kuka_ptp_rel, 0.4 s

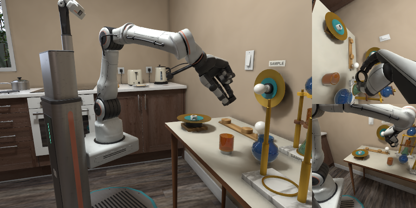R joints 86 7 97 36 80 -159, 295 -556 237, 31 -50 -81, 93 35 13, 46, tips 22 31 177, 33 98 178, 8 100 178, -15 60 79, -31 60 72. Torso joints 332. Base. Camera -427 -929 366, 66 73 -19, 74 -68 -3

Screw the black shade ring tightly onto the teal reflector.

PTP_REL {A1 -8.32, A2 -10.46, A3 6.88, A4 -0.73, A5 -4.27, A6 2.80}
GRIP(31.7)
